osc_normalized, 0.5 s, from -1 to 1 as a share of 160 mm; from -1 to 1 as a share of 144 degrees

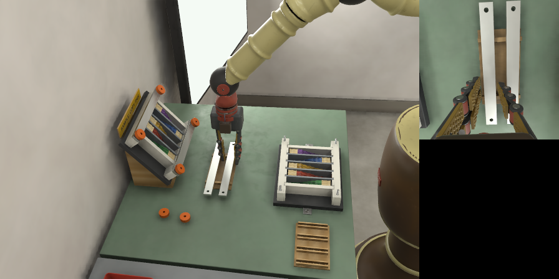R 669 47 45, 0 0 -100, 100 1 0, 32. Base. Camera 451 1081 1022, 20 -73 -65, -98 -19 -8

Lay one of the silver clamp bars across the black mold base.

[-0.011, 0.003, -0.031, 0.000, 0.000, 0.000, 0.51, 0.000, 0.000, 0.000]
